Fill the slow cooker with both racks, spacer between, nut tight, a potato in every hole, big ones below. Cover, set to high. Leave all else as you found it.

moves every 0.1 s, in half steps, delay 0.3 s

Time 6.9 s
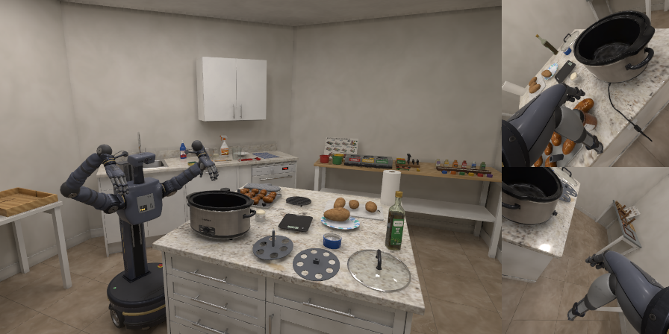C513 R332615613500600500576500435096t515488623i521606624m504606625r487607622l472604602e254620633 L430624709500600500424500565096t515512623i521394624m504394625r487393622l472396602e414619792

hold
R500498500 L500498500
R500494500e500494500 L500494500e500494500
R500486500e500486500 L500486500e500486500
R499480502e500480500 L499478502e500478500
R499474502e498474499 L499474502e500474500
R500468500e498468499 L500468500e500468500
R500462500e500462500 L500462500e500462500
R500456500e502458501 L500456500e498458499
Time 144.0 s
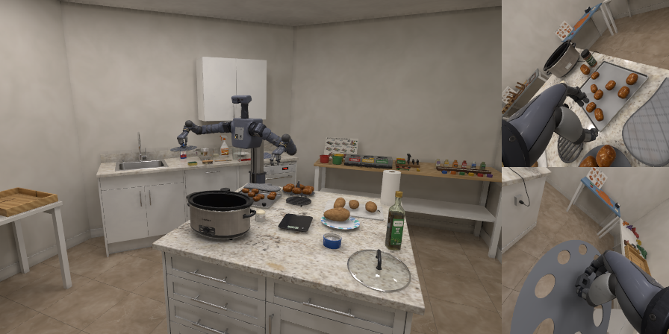C513 R351604904500600500453500412009t515530624i515562626m507545563r490543556l478542551e369578999 L546620798497600494567507574055t515488625i524418626m507417626r490460566l478461559e592608883

L485488494
L496494500
hold
hold
hold
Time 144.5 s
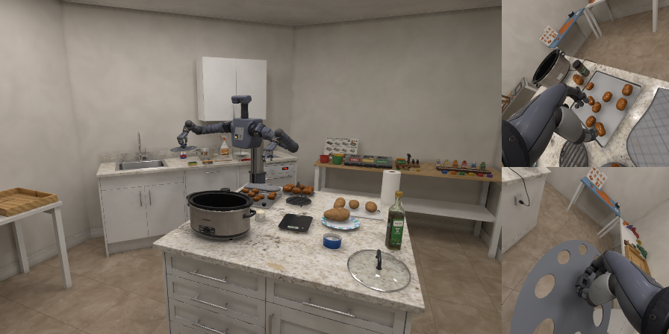C513 R351604904500600500453500412009t515530624i515562626m507545563r490543556l478542551e369578999 L534612792501600500575500566055t515488625i524418626m507417626r490460566l478461559e592600866

B500500503
B500500509
B500500517
B500500524
L504502500 B500500530
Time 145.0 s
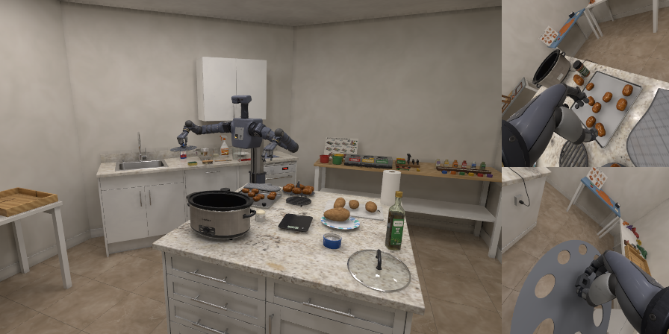C513 R351604903500600500453500412009t515530624i515562626m507545563r490543556l478542551e369578999 L534612793500600499575500566055t515488625i524418626m507417626r490460566l478461559e592600866

R502498497 B500500536
B500500542
B500500548
L502500501 B500500553
B500500558
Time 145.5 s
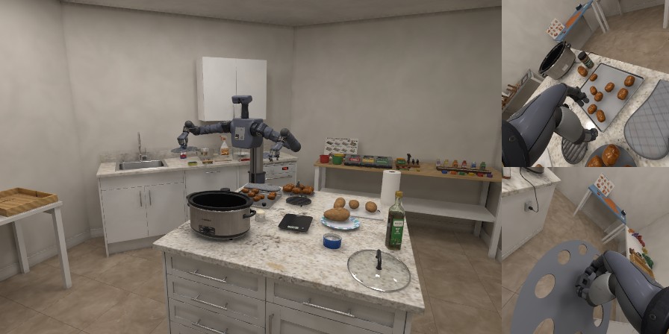C513 R356604889500600500461500408009t515530624i515562626m507545563r490543556l478542551e364578989 L549612797501600499568500573055t515488625i524418626m507417626r490460566l478461559e599600875

L503500502 B500500563
R503496499 B500500567
B500500571
B500500574
R502498501 B500500577
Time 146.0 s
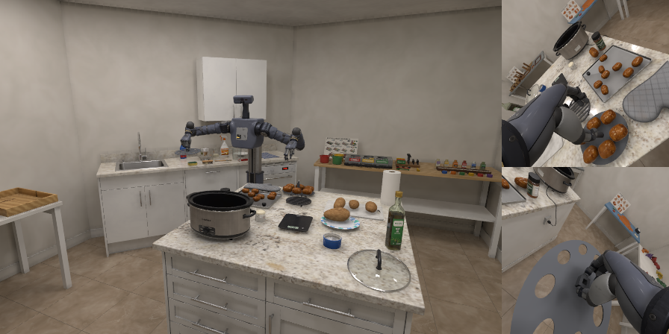C513 R371604861500600500481500402009t515530624i515562626m507545563r490543556l478542551e358578961 L579612811501600499551500586055t515488625i524418626m507417626r490460566l478461559e612600898

L502498501 B499500580
B499500582
B500500584
L501500503 B500500584
B500500584
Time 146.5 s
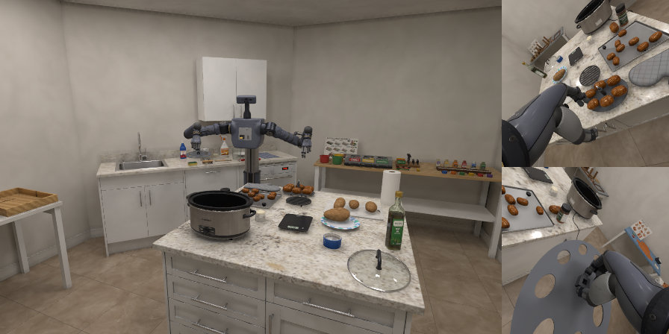C513 R400604829500600500510500400009t515530624i515562626m507545563r490543556l478542551e360578921 L614612839501600500525500597055t515488625i524418626m507417626r490460566l478461559e621600933

B500500584
B500500584
B500500582
B500500580
B500500578
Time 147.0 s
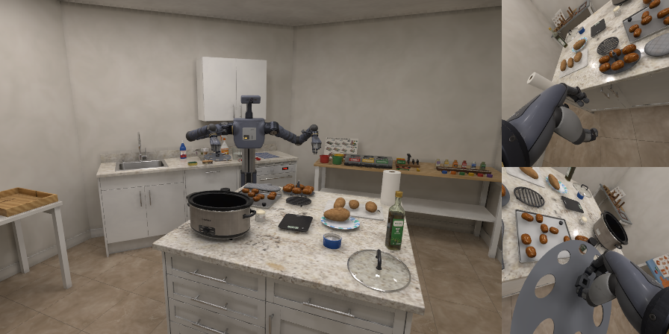C513 R442604804500600500541500409009t515530624i515562626m507545563r490543556l478542551e375578879 L642612882501600500493500600055t515488625i524418626m507417626r490460566l478461559e619600972

B500500575
B500500571
B500500567
L500500500 B500500562
B500500558
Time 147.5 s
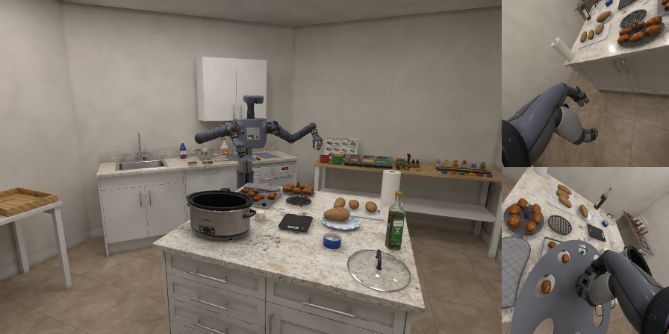C513 R487604794500600500566500425009t515530624i515562626m507545563r490543556l478542551e401578845 L654612928501600500464500593055t515488625i524418626m507417626r490460566l478461559e606600999

R497498501 B499500553
L498498499 B499500548
B500500541
B500500535
B500500529
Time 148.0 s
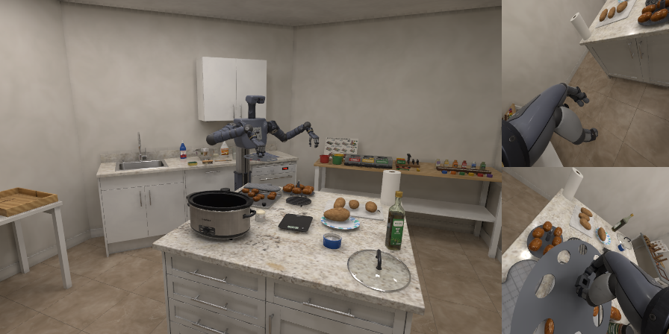C513 R523604796500600500582500442009t515530624i515562626m507545563r490543556l478542551e427578826 L655612965501600500443500582055t515488625i524418626m507417626r490460566l478461559e589600999

R498498499 L501500498 B500500523
B500500516
R496498500 L499500497 B500500509
L498500499
hold
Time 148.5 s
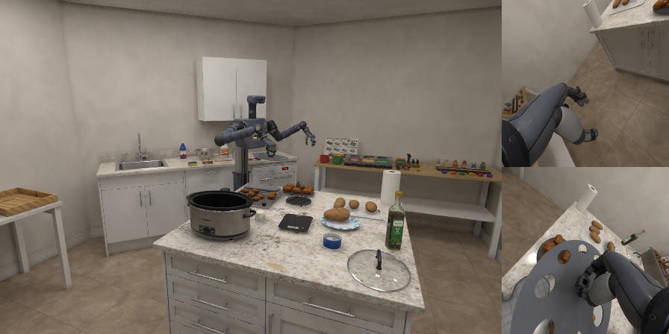C513 R542604800500600500588500453009t515530624i515562626m507545563r490543556l478542551e443578818 L651612984501600500433500575055t515488625i524418626m507417626r490460566l478461559e577600999

hold
hold
hold
R516508500
R537520496
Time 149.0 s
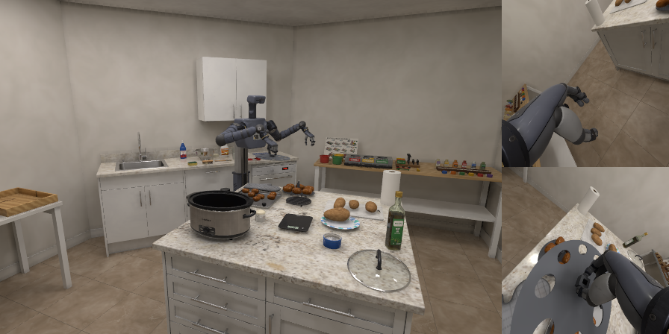C513 R543604801500600500589500455009t515530624i515562626m507545563r490543556l478542551e444578817 L650612986501600500432500573055t515488625i524418626m507417626r490460566l478461559e576600999

R561534494498498499500
R579542491
R588548491499496497500
R591550490
R591550490
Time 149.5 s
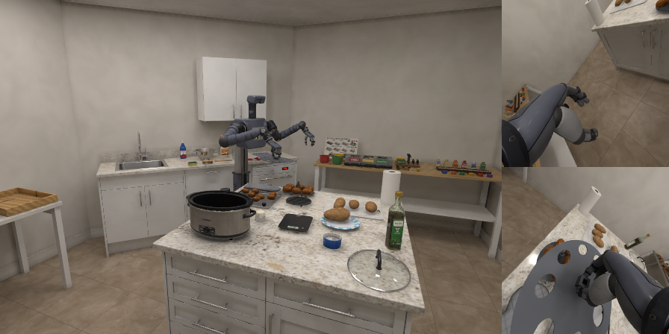C513 R553610800500600500589500455009t515530624i515562626m507545563r490543556l478542551e451581816 L650612986501600500432500573055t515488625i524418626m507417626r490460566l478461559e576600999

R588550491497498498500
R588552491498496496500
R586556492
R572564491498498496500
R557566494e553520519
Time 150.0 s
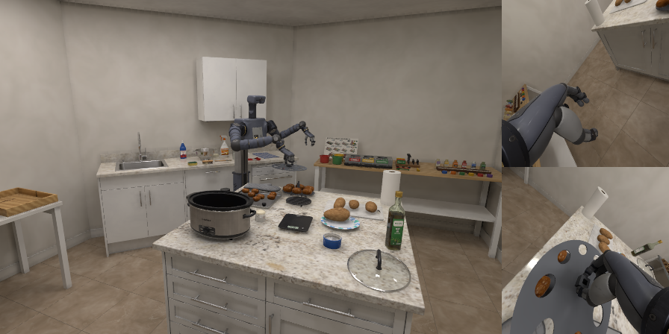C513 R578624797501600499591499458009t515530624i515562626m507545563r490543556l478542551e474588816 L650612986501600500432500573055t515488625i524418626m507417626r490460566l478461559e576600999

R534558497
R517540498
R505520499498500499500
hold
R498498499
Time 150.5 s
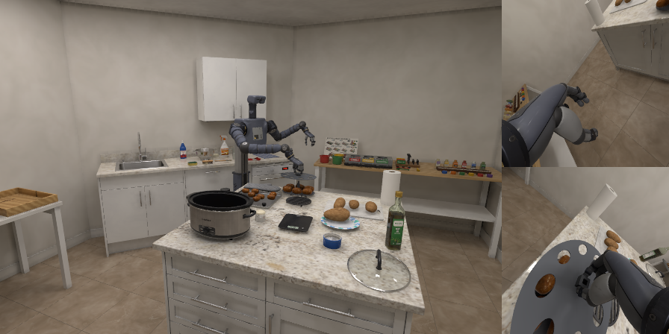C513 R594641795502600499591497459009t515530624i515562626m507545563r490543556l478542551e491594821 L651612986501600500432500573055t515488625i524418626m507417626r490460566l478461559e576600999

hold
hold
R500502500
R500506500
R499508502
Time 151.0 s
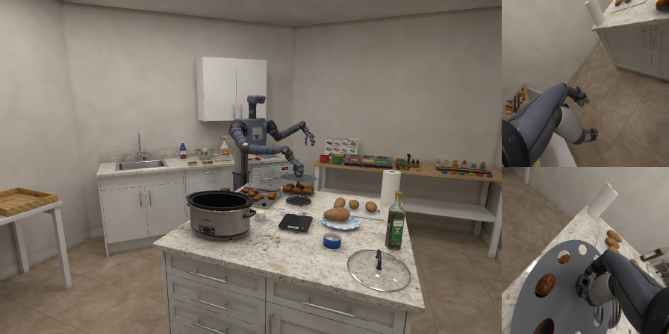C513 R594643795503600498591497459009t515530624i515562626m507545563r490543556l478542551e492595822 L650612986501600500432500573055t515488625i524418626m507417626r490460566l478461559e576600999

R499510502
R499510502
R498508499498500499500
R498508499
R499508502
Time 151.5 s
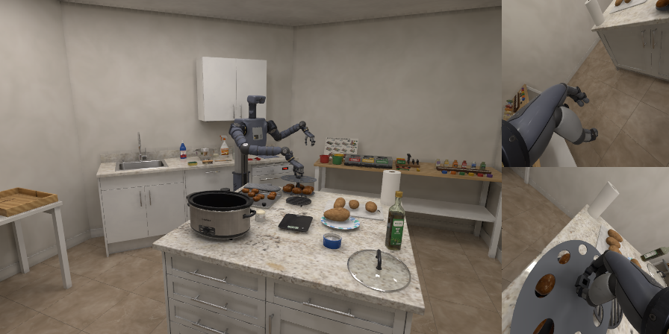C513 R594645795503600498591497459009t515530624i515562626m507545563r490543556l478542551e492596823 L650612986501600500432500573055t515488625i524418626m507417626r490460566l478461559e576600999

R499508502
R500508500
R500508500
R500508500
R499508502
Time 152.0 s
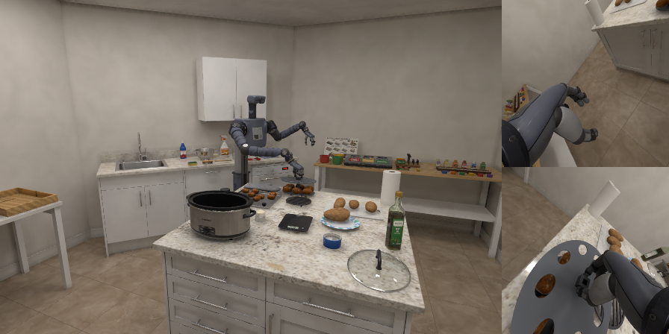C513 R594648795503600497591496459009t515530624i515562626m507545563r490543556l478542551e492598823 L650612986501600500432500573055t515488625i524418626m507417626r490460566l478461559e576600999

R499506502
R499510502
R500514500
R500498500
hold
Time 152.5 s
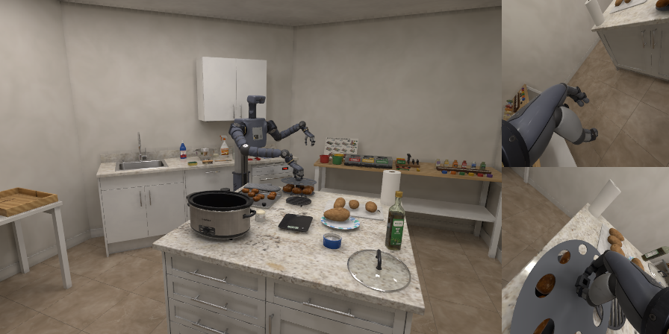C513 R594650795504600497591496459009t515530624i515562626m507545563r490543556l478542551e492599824 L650612986501600500432500573055t515488625i524418626m507417626r490460566l478461559e576600999

hold
hold
hold
hold
hold
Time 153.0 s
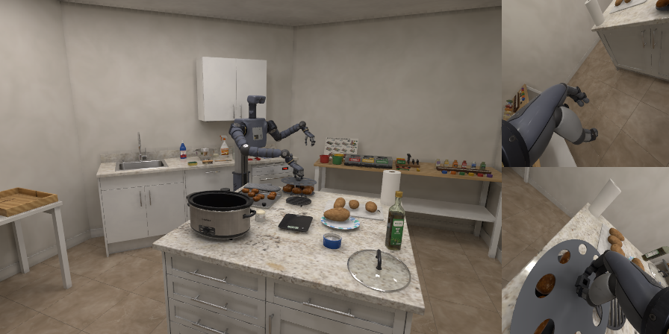C513 R594650795503600498591496459009t515530624i515562626m507545563r490543556l478542551e492599824 L651612986501600500432500573055t515488625i524418626m507417626r490460566l478461559e576600999

R499500502
R499502502
hold
R500500500
R500498500
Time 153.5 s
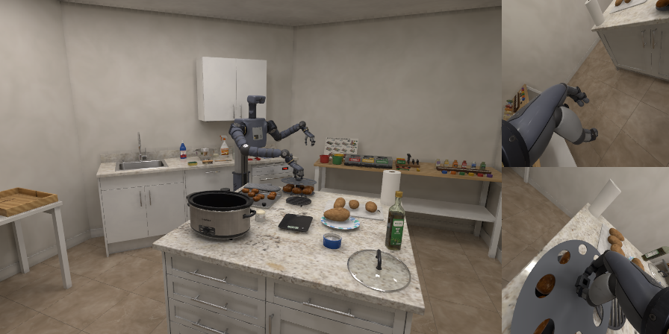C513 R594650795503600497591496459009t515530624i515562626m507545563r490543556l478542551e492599824 L650612986501600500432500573055t515488625i524418626m507417626r490460566l478461559e576600999

R499498502
R497496501
R499494502
R500494500
R503498499
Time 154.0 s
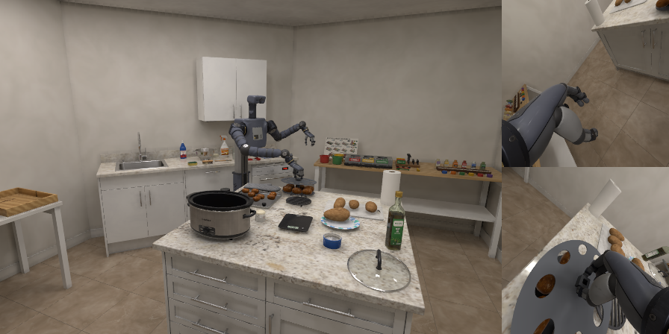C513 R594650795503600498591496459009t515530624i515562626m507545563r490543556l478542551e492599824 L650612986501600500432500573055t515488625i524418626m507417626r490460566l478461559e576600999

hold
R500500500
R499502502
hold
R498502499
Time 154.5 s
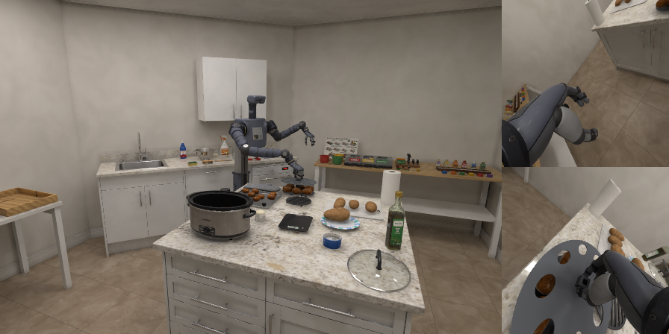C513 R594650795503600497591496459009t515530624i515562626m507545563r490543556l478542551e492599824 L650612986501600500432500573055t515488625i524418626m507417626r490460566l478461559e576600999

R499502497
hold
R500502500
hold
R498502499
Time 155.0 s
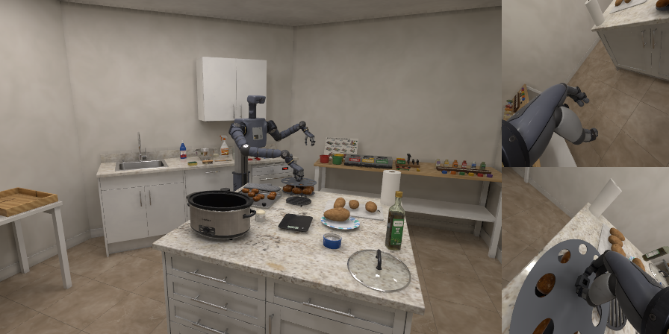C513 R594651795503600498591496459009t516530624i515562626m507545563r490543556l478542551e492599824 L650612986501600500432500573055t515488625i524418626m507417626r490460566l478461559e576600999

hold
R500502500
R500502500
R498502499
R498502499
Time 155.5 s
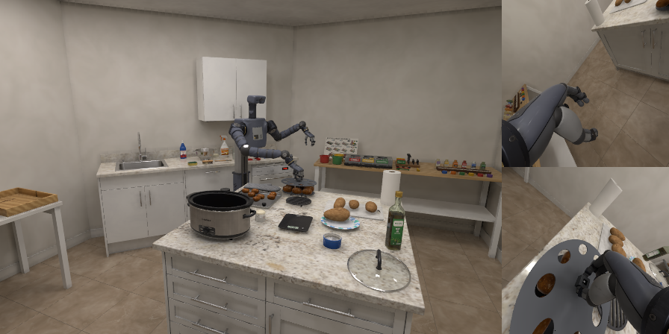C513 R594652795503600497591496459009t516530624i515562626m507545563r490543556l478542551e492600824 L650612986501600500432500573055t515488625i524418626m507417626r490460566l478461559e576600999

hold
R500502500500498500500
R500502500
R500502500
hold
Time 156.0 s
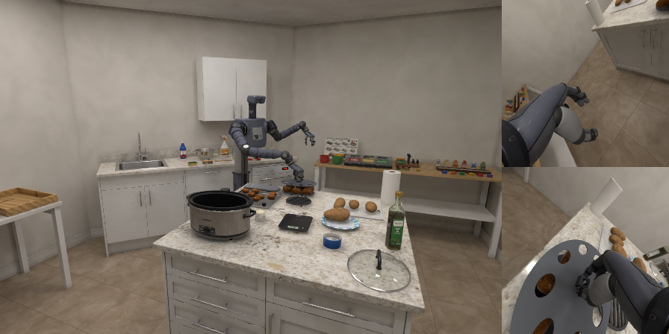C513 R594653795503600497591496459009t516530624i515562626m507545563r490543556l478542551e492600824 L650612986501600500432500573055t515488625i524418626m507417626r490460566l478461559e576600999

R500502500
hold
R500502500
R500502500
hold
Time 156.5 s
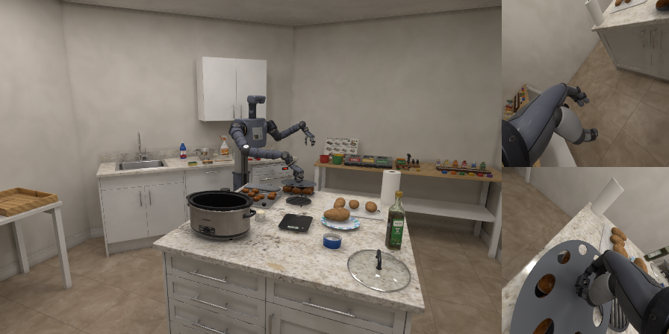C513 R594654795503600498592496460009t515530624i515562626m507545563r490543556l478542551e493600825 L650612986501600500432500573055t515488625i524418626m507417626r490460566l478461559e576600999

R500502500
hold
R500502500
R500502500
hold
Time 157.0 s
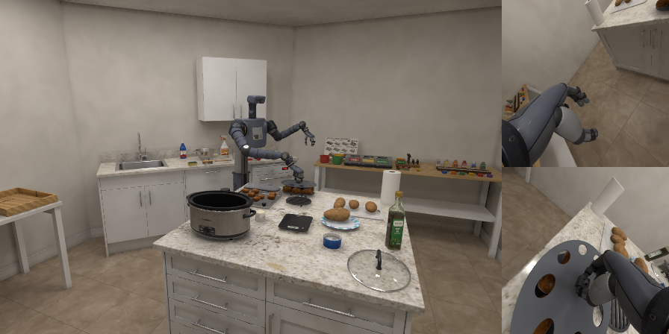C513 R594655795503600498592496460009t515530624i515562626m507545563r490543556l478542551e493601825 L650612986501600500432500573055t515488625i524418626m507417626r490460566l478461559e576600999

R500504500502500501500
hold
R500506500499500502500
R500504500499500502500
hold
hold
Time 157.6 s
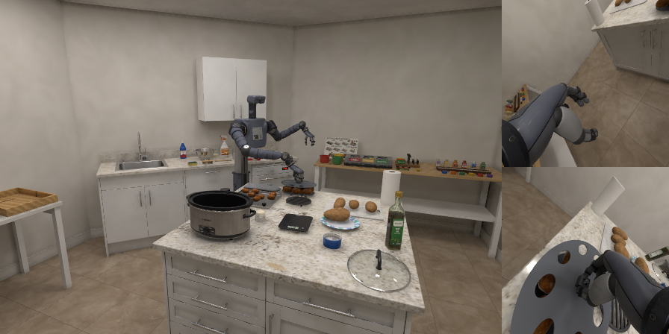C513 R595655795503600498592496460009t515530624i515562626m507545563r490543556l478542551e493601825 L650612987501600500432500573055t515488625i524418626m507417626r490460566l478461559e576600999

R500498500
hold
R501500498
hold
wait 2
R500504500
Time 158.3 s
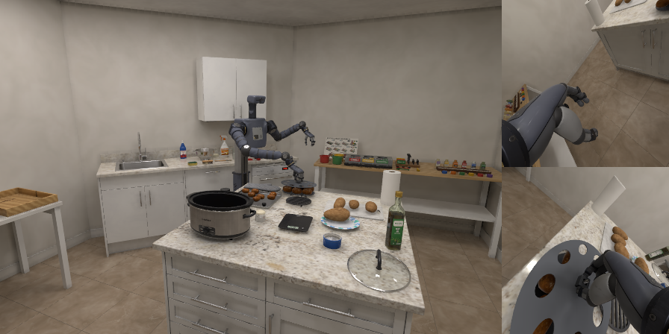C513 R595655795502600498592497460009t515530624i515562626m507545563r490543556l478542551e494601825 L650612986501600500432500573055t515488625i524418626m507417626r490460566l478461559e576600999

R500506500
hold
hold
R501500498
hold
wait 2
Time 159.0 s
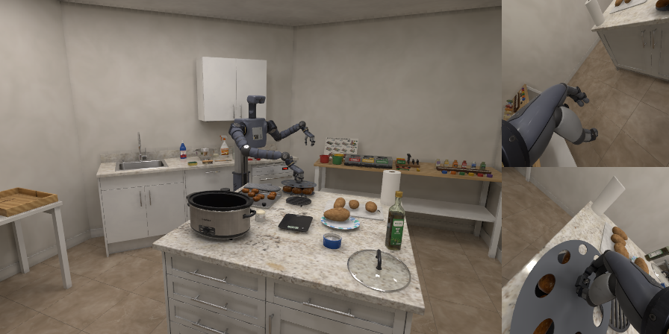C513 R595655795502600498592497460009t515530624i515562626m507545563r490543556l478542551e494601825 L650612987501600500432500573055t515488625i524418626m507417626r490460566l478461559e576600999

R500498500
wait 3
Rt502530488i506469485
R500500500t501515496i503484495
Rt500499500i500501500
Rt500499500i499502500
Rt500498500i499503500
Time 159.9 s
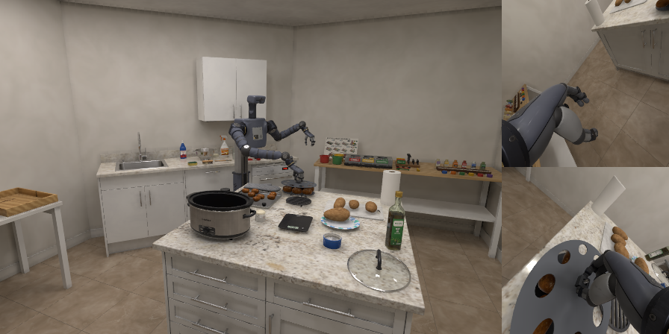C513 R595655795502600498592497460009t515530624i515562626m507545563r490543556l478542551e494601825 L650612986501600500432500573055t515488625i524418626m507417626r490460566l478461559e576600999

Rt500497500i499503500
Rt500492500i500508500m500499503r500498502l500499501
Rm500500504r500499504l500499503
Rt500496500m500497506r500498507l500499503
Rt500498500m500499507l501498506
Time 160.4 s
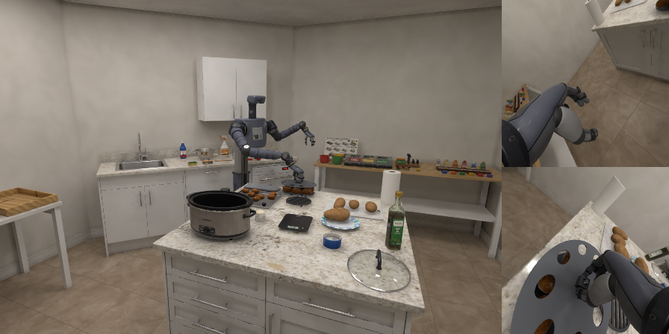C513 R595655795502600498592497460014t515526624i515565626m507545563r490543556l478542551e494601825 L650612986501600500432500573055t515488625i524418626m507417626r490460566l478461559e576600999

Rt500501500m500500506r500500504l500500503
R500490500m500501505r500500502l500500503
R500474500m500500502r500500502l500500502
R498448499m500500502
R498420499r500500502
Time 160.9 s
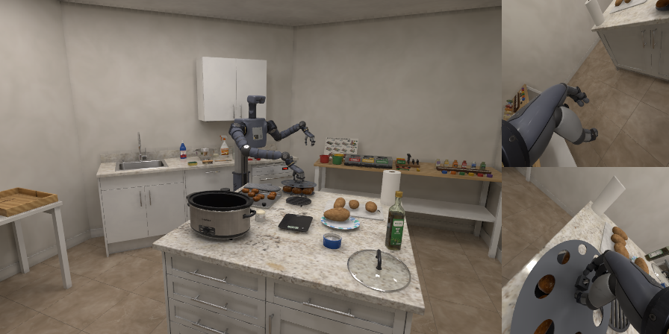C513 R595655795502600498592497460023t515520624i515573626m507543571r490541563l478539557e494601825 L650612986501600500432500573055t515488625i524418626m507417626r490460566l478461559e576600999

R486404501r500499501l501500501
R470402504500502500500
R447416504502504501500
R424432507502506501500e429472475
R407448509502506501500e414476478
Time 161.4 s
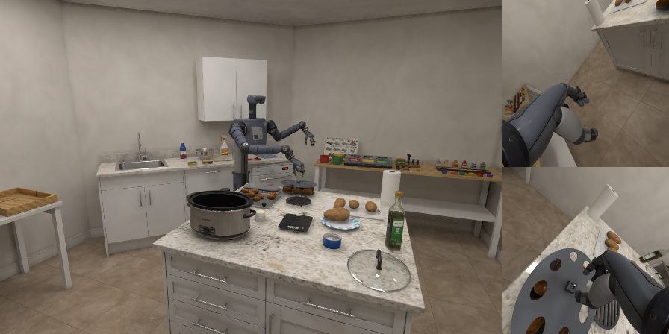C513 R594639795503600497592497460022t515521624i515573626m507543574r490541566l478539559e491595822 L650612986501600500432500573055t515488625i524418626m507417626r490460566l478461559e576600999

R402460510503506502500
R399466511503506502500
R399466511502506504500
R399468511502506504500
R399468511503506502500
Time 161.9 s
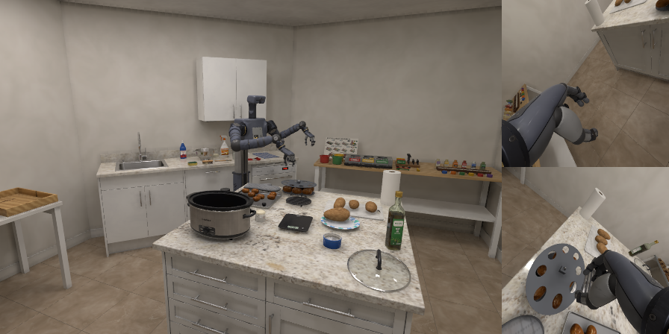C513 R573621797502600498589497455022t515521624i515573626m507543574r490540566l479539559e471588816 L650612986501600500432500573055t515488625i524418626m507417626r490460566l478461559e576600999

R400468509503506502500
R404470509503506502500
R421476509502506501500
R443482506501504503500
R468490503
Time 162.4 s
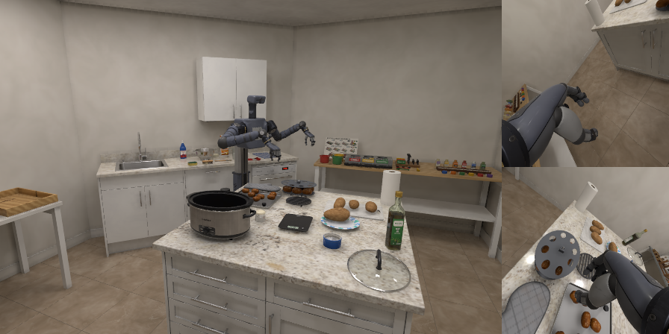C513 R546612800501600499587499450022t515521624i515573626m507543574r490540566l479539559e446583818 L650612986501600500432500573055t515488625i524418626m507417626r490460566l478461559e576600999

hold
hold
hold
hold
hold
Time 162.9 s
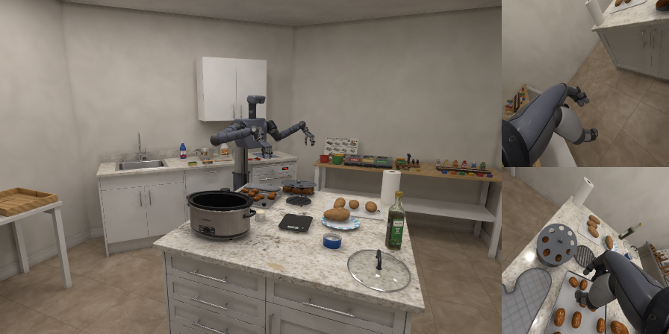C513 R533608802500600500585500448022t515521624i515573626m507543574r490540566l479539559e434578821 L650612987501600500432500573055t515488625i524418626m507417626r490460566l478461559e576600999

hold
R500500500 B500500496
B500500490
B500500482
B500500475
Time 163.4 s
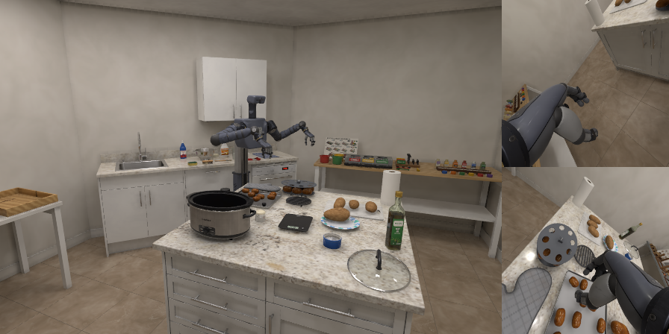C513 R533608802500600500585500448022t515521624i515573626m507543574r490540566l479539559e434578821 L650612986501600500432500573055t515488625i524418626m507417626r490460566l478461559e576600999

R496500500 L499500497 B500500468
B500500462
R498500499 B500500456
R498500499500502500500 B500500451
B500500445
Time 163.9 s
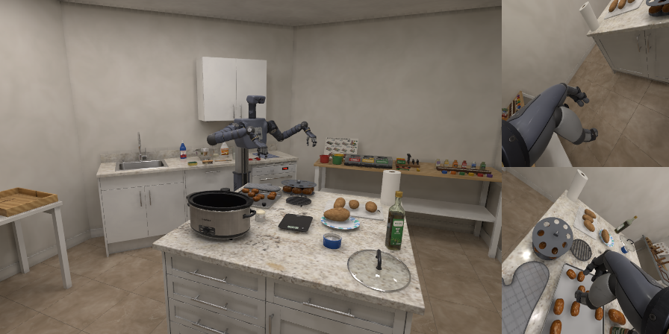C513 R522608800500600500581500441022t515521624i515573626m507543574r490540566l479539559e425578826 L653612975501600500438500578055t515488625i524418626m507417626r490460566l478461559e583600999

L498498499 B500500440
B500500435
L499498497 B500500431
B500500427
B500500424
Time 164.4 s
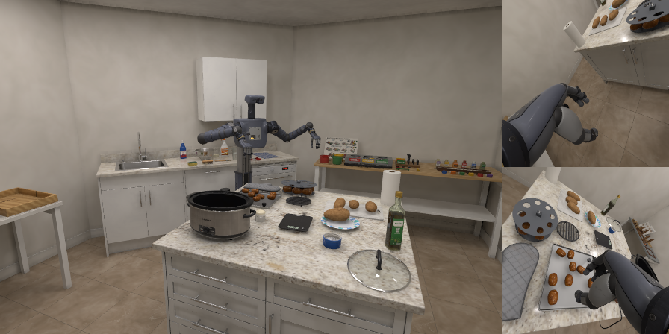C513 R493608798499600500567500426022t515521624i515573626m507543574r490540566l479539559e402578843 L656612944501600500454500589055t515488625i524418626m507417626r490460566l478461559e599600999

B500500421
R497500501 B500500419
B500500418
B500500417
B500500416
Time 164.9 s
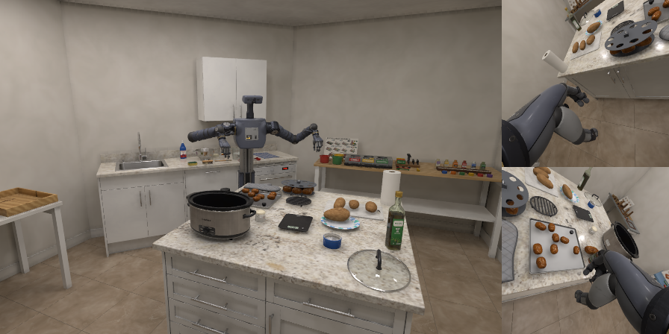C513 R451608805500600500544500410022t515521624i515573626m507543574r490540566l479539559e377578873 L649612900501600500481500598055t515488625i524418626m507417626r490460566l478461559e615600987

B500500415
B500500416
B500500418
B500500420
B500500422
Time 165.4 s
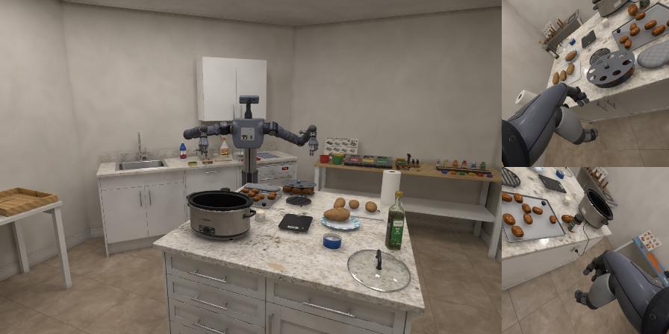C513 R409608826500600500514500401022t515521624i515573626m507543574r490540566l479539559e360578915 L626612855501600500512500599055t515488625i524418626m507417626r490460566l478461559e622600948

B500500426
B500500429
B500500433
B500500437
R503500499 B500500443
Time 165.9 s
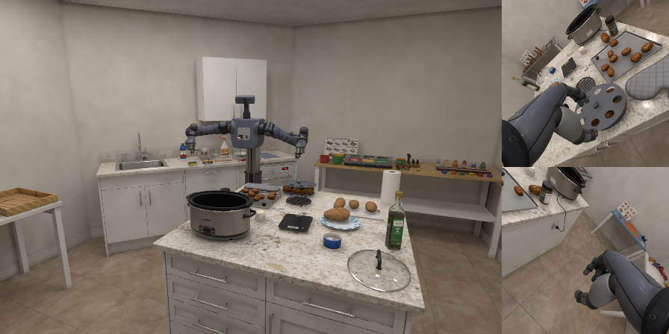C513 R377608858500600500484500401022t515521624i515573626m507543574r490540566l479539559e357578957 L593612821501600500541500591055t515488625i524418626m507417626r490460566l478461559e617600911

L502500501 B500500448
B500500454
B500500460
R501498498 L502500501 B500500466
B500500472
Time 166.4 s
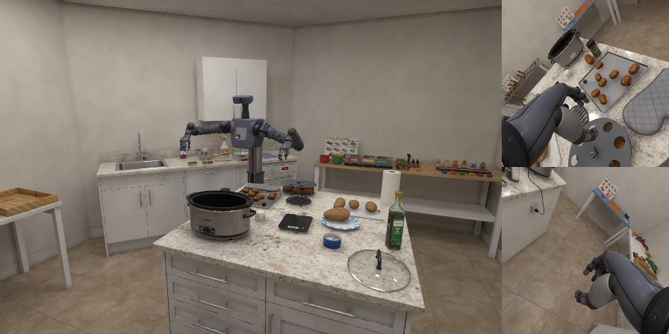C513 R360608888500600500462500408022t515521624i515573626m507543574r490540566l479539559e363578989 L561612802501600499561500579055t515488625i524418626m507417626r490460566l478461559e605600884

B500500479
B500500486
R501500498 L504500500 B500500493
hold
hold
